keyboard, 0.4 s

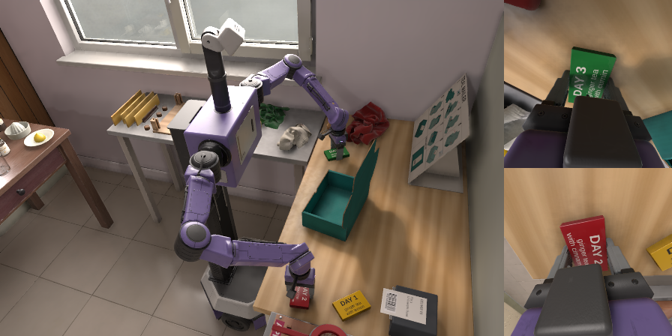R 35 1205 690, 0 100 0, 98 0 -21, 64. L 277 1205 1412, 0 100 0, 20 0 -98, 64. Base. Camera 1219, -7 66 75, 99 11 0

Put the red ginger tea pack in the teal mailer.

R> d1 r29 w2 e1 x5 L> d2 r28 e2 x5
